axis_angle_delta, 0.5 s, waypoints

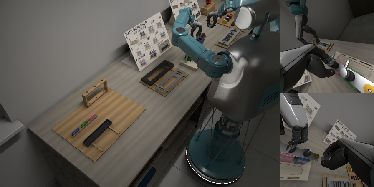R 564 -206 245, 0 0 -100, 100 0 0, 14, tips 15 33 124, 24 62 125, 6 61 125. L 558 -62 211, 1 -4 -100, -1 100 -4, 30, tips 15 -24 125, 24 -68 125, 6 -70 125. Base. Camera -550 1028 1139, 61 -35 -72, -49 -87 1

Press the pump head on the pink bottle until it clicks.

right position: 0.9 2.1 0.9; rotation: 0.03 -0.10 -0.99 11.4; gripper: 0.0; thumb: 0.1 1.0 -0.3; index: -0.1 -0.5 -0.2; middle: 0.0 -0.6 -0.2
left position: 0.2 2.1 5.2; rotation: 0.36 0.04 0.93 6.4; gripper: 3.5; thumb: 0.0 0.0 -0.1; index: 0.0 -0.3 0.1; middle: 0.0 -0.2 0.1
base: 0.0 0.0 0.0
